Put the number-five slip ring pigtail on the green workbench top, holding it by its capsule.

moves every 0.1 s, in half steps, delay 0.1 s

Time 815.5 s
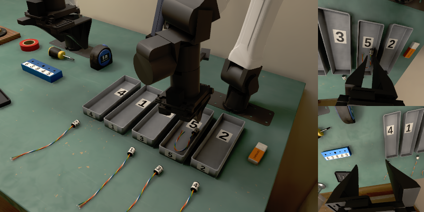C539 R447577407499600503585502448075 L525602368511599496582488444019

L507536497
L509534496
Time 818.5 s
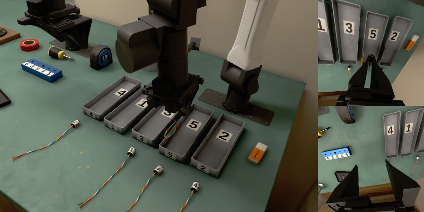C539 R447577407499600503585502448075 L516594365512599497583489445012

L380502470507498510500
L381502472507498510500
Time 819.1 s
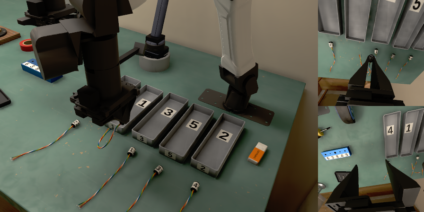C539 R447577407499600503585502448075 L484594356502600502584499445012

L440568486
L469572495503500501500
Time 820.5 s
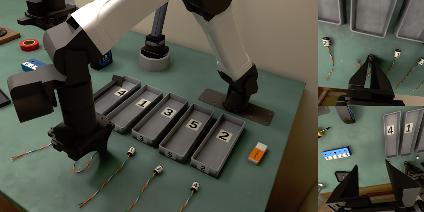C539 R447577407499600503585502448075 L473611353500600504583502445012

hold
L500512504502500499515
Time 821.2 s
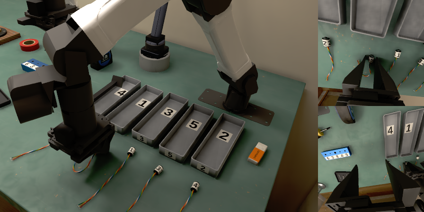C539 R447577407499600503585502448075 L473612353500600504583502445027

L503460505502500499540
L503430505501500502540
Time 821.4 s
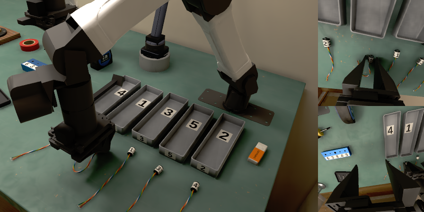C539 R447577407499600503585502448075 L474610354501600504584501445027

L505414506499500503538
L508416512
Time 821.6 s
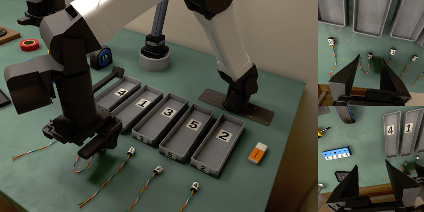C539 R447577407499600503585502448075 L475602354501600505583501445075

L513434509
L513454509
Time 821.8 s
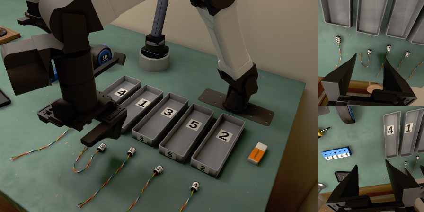C539 R447577407499600503585502448075 L476597355501600504583502445075

L509472509
L504484505
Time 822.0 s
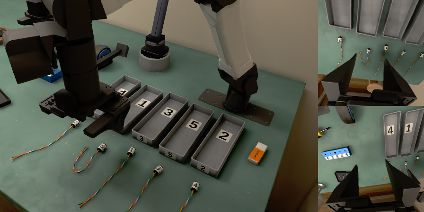C539 R447577407499600503585502448075 L477594356501600504583502445075

hold
hold
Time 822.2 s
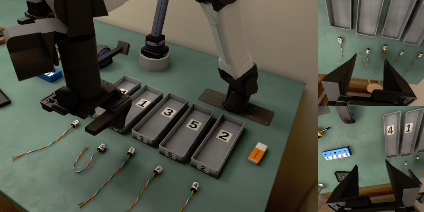C539 R447577407499600503585502448075 L478593356501600504583501445075

hold
hold
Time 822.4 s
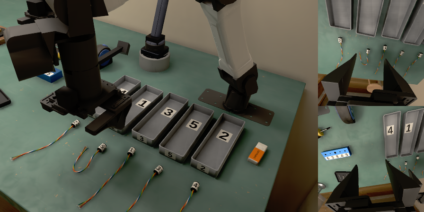C539 R447577407499600503585502448075 L478593356501600504583501445075

hold
hold
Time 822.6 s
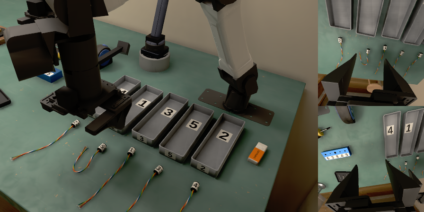C539 R447577407499600503585502448075 L478593356501600504583501445075

hold
hold
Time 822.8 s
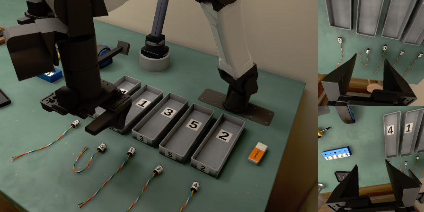C539 R447577407499600503585502448075 L478593356501600504583501445075

done
